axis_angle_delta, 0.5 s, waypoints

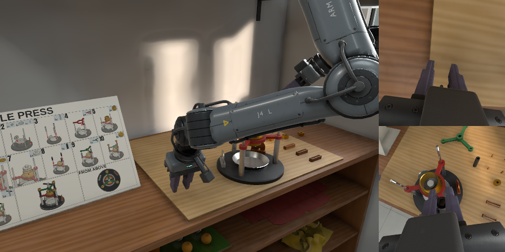R 211 4 271, 61 35 -71, 50 -87 0, 16. L 217 381 60, 37 -3 -93, -9 -100 0, 27. Base. Camera -401 716 505, 80 -48 -36, -51 -86 -1

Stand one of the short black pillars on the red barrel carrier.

right position: 0.7 0.3 -1.9; rotation: 0.48 -0.88 -0.01 5.8; gripper: 0.0
base: 0.0 0.0 0.0
